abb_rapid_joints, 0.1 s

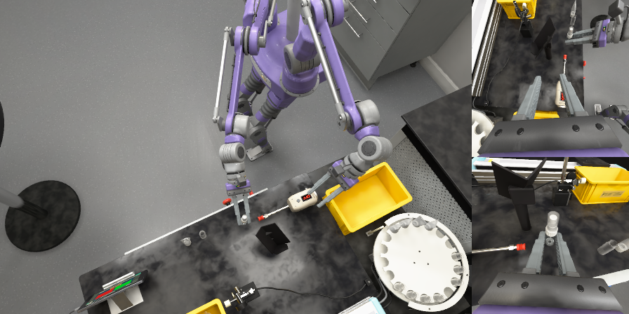R joints -56 71 102 28 32 139, 412 631 66, 21 84 -50, 97 -24 0, 21. L joints 81 17 110 45 79 102, 197 691 214, 61 8 -79, 14 -99 0, 38. Torso joints 281. Camera 563 846 1208, -18 -36 -92, -90 43 1
T_ROB_R: MoveAbsJ [-55.8,70.9,101.7,27.8,31.5,139.3], vmax, fine, tool0;
T_ROB_R: g_MoveTo 21.0;
T_ROB_L: MoveAbsJ [81.4,17.2,109.8,44.8,79.0,102.4], vmax, fine, tool0;
T_ROB_L: g_MoveTo 38.3;
Set_torso [281.4];

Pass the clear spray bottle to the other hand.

T_ROB_R: MoveAbsJ [-58.0,69.0,100.9,33.1,34.6,132.6], vmax, fine, tool0;
T_ROB_R: g_MoveTo 15.1;
